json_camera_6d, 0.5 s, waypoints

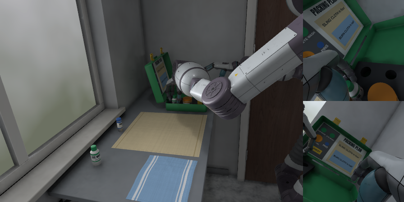R 388 -146 1502, -49 69 53, -78 -62 9, 55, tips 21 20 153, 30 96 155, 6 96 154. L 143 -10 1360, 9 92 39, 47 31 -83, 42, tips 22 -27 153, 30 -89 154, 6 -89 154. Base. Camera 560, -9 -93 -36
{"right": {"position": [0.388, -0.146, 1.502], "rotation": [-0.388, 0.369, -0.845, -0.778, -0.623, 0.085], "gripper": 0.055, "thumb": [0.021, 0.020, 0.153], "index": [0.030, 0.096, 0.155], "middle": [0.006, 0.096, 0.154]}, "left": {"position": [0.143, -0.010, 1.360], "rotation": [0.880, -0.258, 0.398, 0.466, 0.307, -0.830], "gripper": 0.042, "thumb": [0.022, -0.027, 0.153], "index": [0.030, -0.089, 0.154], "middle": [0.006, -0.089, 0.154]}, "base": [0.000, 0.000, 0.000]}

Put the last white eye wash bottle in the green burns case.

{"right": {"position": [0.388, -0.145, 1.502], "rotation": [-0.388, 0.370, -0.844, -0.779, -0.621, 0.086], "gripper": 0.056, "thumb": [0.021, 0.020, 0.153], "index": [0.030, 0.095, 0.155], "middle": [0.006, 0.096, 0.154]}, "left": {"position": [0.140, -0.032, 1.348], "rotation": [0.880, -0.258, 0.398, 0.466, 0.308, -0.830], "gripper": 0.041, "thumb": [0.022, -0.027, 0.153], "index": [0.030, -0.088, 0.155], "middle": [0.006, -0.089, 0.154]}, "base": [0.000, 0.000, 0.000]}
